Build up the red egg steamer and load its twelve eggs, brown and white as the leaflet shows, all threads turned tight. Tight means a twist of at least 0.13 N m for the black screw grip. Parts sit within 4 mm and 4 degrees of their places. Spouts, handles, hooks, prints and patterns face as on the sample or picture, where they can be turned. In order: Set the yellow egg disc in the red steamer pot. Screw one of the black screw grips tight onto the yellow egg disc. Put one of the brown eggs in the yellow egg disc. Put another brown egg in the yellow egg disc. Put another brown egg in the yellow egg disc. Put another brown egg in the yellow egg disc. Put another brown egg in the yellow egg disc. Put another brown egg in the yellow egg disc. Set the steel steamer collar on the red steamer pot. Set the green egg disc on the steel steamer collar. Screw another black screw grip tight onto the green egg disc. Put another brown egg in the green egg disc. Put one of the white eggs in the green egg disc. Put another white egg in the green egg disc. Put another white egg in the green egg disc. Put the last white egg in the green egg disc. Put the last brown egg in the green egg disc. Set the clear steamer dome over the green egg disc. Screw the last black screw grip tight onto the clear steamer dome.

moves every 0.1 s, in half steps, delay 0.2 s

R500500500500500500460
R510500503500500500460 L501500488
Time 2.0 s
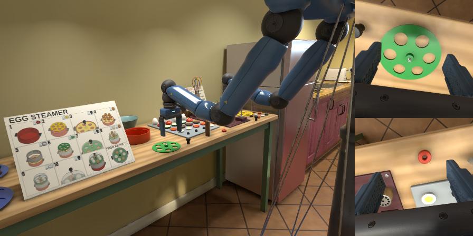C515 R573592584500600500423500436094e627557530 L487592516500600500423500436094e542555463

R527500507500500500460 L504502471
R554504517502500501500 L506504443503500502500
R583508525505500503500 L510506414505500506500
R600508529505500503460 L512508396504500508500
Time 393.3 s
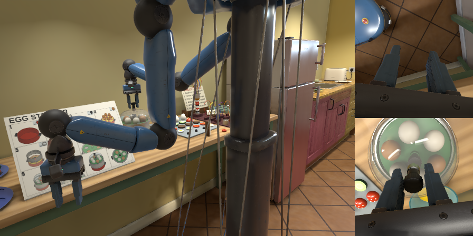C515 R433565560500600500411500455033e502527526 L419597385499600500401499484041e484562425

R502498499500392500500
R500500500500392500500
R500500500500392500500
R500500500500392500500
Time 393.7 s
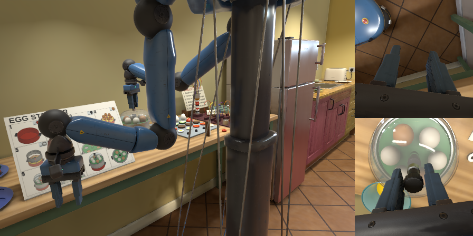C515 R433565560500600500473500404033e502527526 L419597385499600500401499484041e484562425

R502500499500392500500
R502500499500392500500
R500498500500392500500
R500498500498392501500
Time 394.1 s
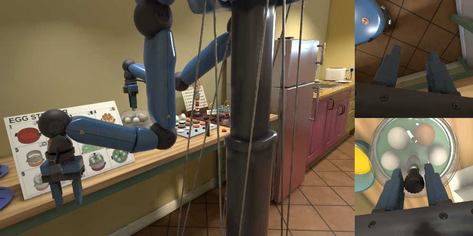C515 R433565560500600500554500416033e502527526 L419597385499600500401499484041e484562425

R500500500498394501500
R501500502500406500500
R500500500500424500467
R500500500500456500500
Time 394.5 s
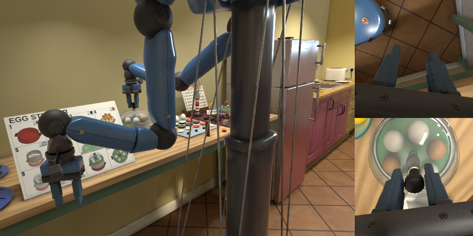C515 R433565560500600499598500483033e502527526 L419597385499600500401499484041e484562425

hold
R502498499501498502500
hold
R500500500
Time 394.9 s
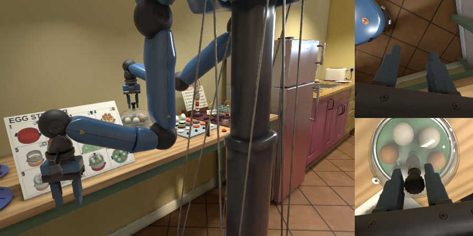C515 R433565560500600500598500519033e502527526 L419597385499600500401499484041e484562425

hold
R502508499
R503516500
R503518500
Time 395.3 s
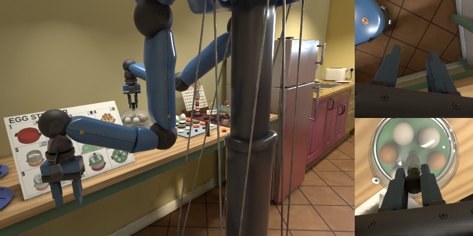C515 R433565560500600500598500519023e502528526 L419597385499600500401499484041e484562425

hold
hold
R502518499499534498500
R502518499499570498500
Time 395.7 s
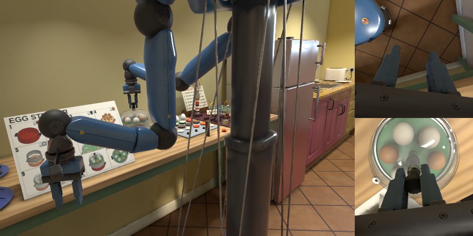C515 R433565560500600500598500519023e502528526 L419597385499600500401499484041e484562425

R502518499499592498500
R503518500499606498500
R503518500499612498500
R502518499499614498500
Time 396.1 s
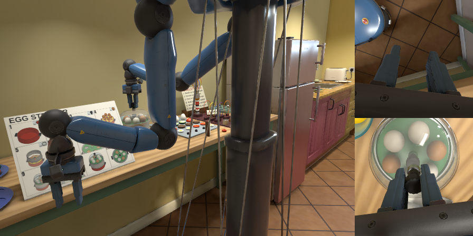C515 R433565560500600500594500465023e502528526 L419597385499600500401499484041e484562425

R502518499499614498500
R502518499499614498500
R502518499499614498500
R502518499499614498500
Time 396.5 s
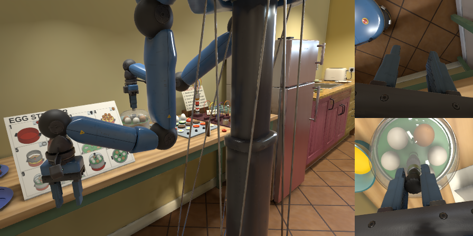C515 R433565560500600500544500410023e502528526 L419597385499600500401499484041e484562425

R502518499499614498500
R503518500499614498500
R503518500500614500500
R503518500500614500500
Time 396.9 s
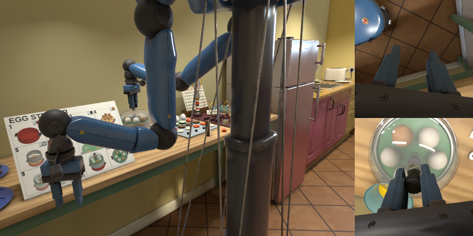C515 R433565560500600500460500408023e502528526 L419597385499600500401499484041e484562425

R502518499499614498500
R503518500497614500500
R503518500500614500500
R503520500499614498500
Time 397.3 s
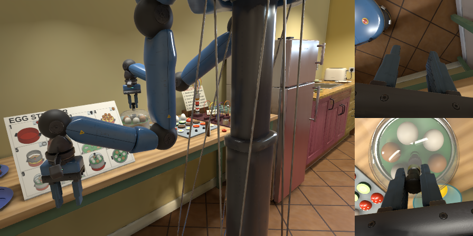C515 R433565560500600500402500482023e502528525 L419597385499600500401499484041e484562425

R503520500498614501500
R503520500500614500500
R503520500499614498500
R503520500500612500500
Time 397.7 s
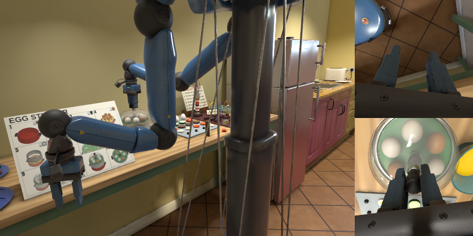C515 R433565560500600500422500563023e502528525 L419597385499600500401499484041e484562425

R503520500500600500500
R503520500500580500500
R503520500500548500500
hold
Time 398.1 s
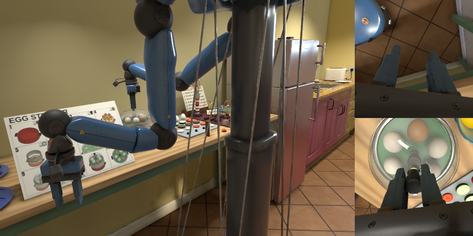C515 R433565560500600500489500599023e502527526 L419597385499600500401499484041e484562425

hold
hold
R502510499
R500502500499504498518
R500500500
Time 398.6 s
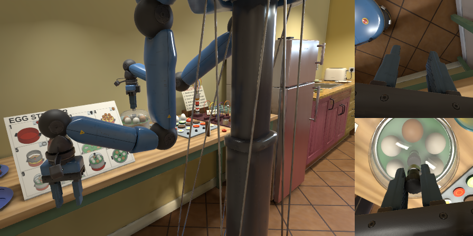C515 R433565560500600500502500600023e502528526 L419597385499600500401499484041e484562425

hold
hold
hold
hold
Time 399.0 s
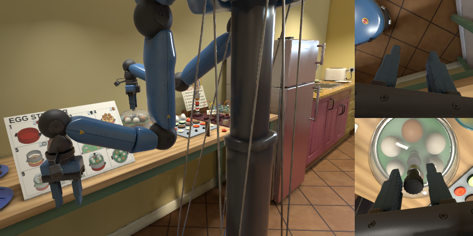C515 R433565560500600499503501600041e502528526 L419597385499600500401499484041e484562425

hold
hold
R500484500501500502500
R501464502502500506500
